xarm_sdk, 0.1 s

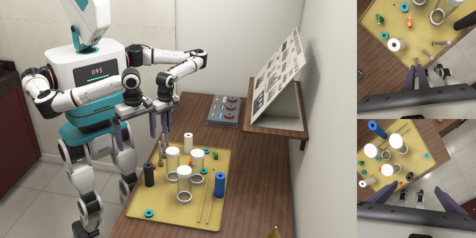R 508 -15 252, 0 0 -100, 0 -100 0, 128. L 349 219 121, 0 0 -100, 11 -99 0, 11. Base. Camera 1443 -470 985, -70 48 -53, 58 82 -1
right.set_servo_cartesian([508.0, -15.2, 252.3, 180.0, 0.0, 0.0])
right.set_gripper_position(850)
left.set_servo_cartesian([348.9, 218.6, 120.9, 180.0, -0.1, 6.5])
left.set_gripper_position(70)
base.move(0.0, 0.0, 0.0)

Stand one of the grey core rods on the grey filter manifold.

left.set_servo_cartesian([348.9, 218.6, 126.0, 179.9, -0.2, 6.5])
left.set_gripper_position(0)
